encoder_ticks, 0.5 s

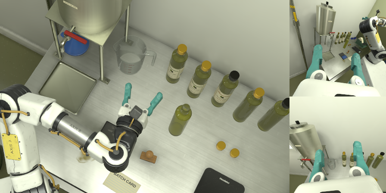R joints -2 58 -127 130 -52 -102 -97, 210 -535 1551, 78 -61 -9, -60 -79 16, 72. L joints 24 14 5 100 -105 -100 -116, 452 126 1492, 9 -99 -14, -100 -9 1, 72. Torso joints 915. Camera -188 -330 2748, 30 -16 -94, -29 -95 7
2027,2713,601,3522,1462,883,947,72,2325,2209,2100,3191,858,915,724,72,915

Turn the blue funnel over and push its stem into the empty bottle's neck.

2027,2713,603,3521,1462,884,945,72,2324,2211,2100,3189,859,916,725,72,878
